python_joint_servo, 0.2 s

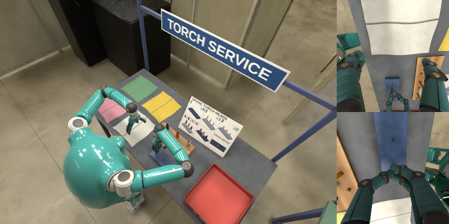R joints 82 53 -71 117 95 -91 -99, 341 -128 928, -18 -4 -98, -98 1 18, 0, tips 0 -5 143, 12 2 145, -12 2 145. L joints 82 49 -58 123 -88 99 84, 341 94 988, -1 -1 -100, 100 -10 -1, 126, tips 0 75 145, 12 -74 147, -12 -74 147. Torso joints 483. Base. Camera 7 -566 2166, 41 41 -82, 70 -71 0
right.servo_j([1.426, 0.931, -1.237, 2.039, 1.662, -1.593, -1.733])
right.gripper.move(0.000)
right.move_thumb(0.000, -0.005, 0.143)
right.move_index(0.012, 0.002, 0.145)
right.move_middle(-0.012, 0.002, 0.145)
left.servo_j([1.429, 0.864, -1.019, 2.147, -1.536, 1.727, 1.469])
left.gripper.move(0.126)
left.move_thumb(0.000, 0.075, 0.145)
left.move_index(0.012, -0.074, 0.147)
left.move_middle(-0.012, -0.074, 0.147)
torso.move(0.483)
base.move(0.000, 0.000, 0.000)

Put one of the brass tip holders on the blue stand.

right.servo_j([1.418, 0.927, -1.243, 2.036, 1.652, -1.587, -1.735])
right.gripper.move(0.001)
right.move_thumb(0.000, -0.005, 0.144)
right.move_index(0.012, 0.003, 0.146)
right.move_middle(-0.012, 0.004, 0.146)
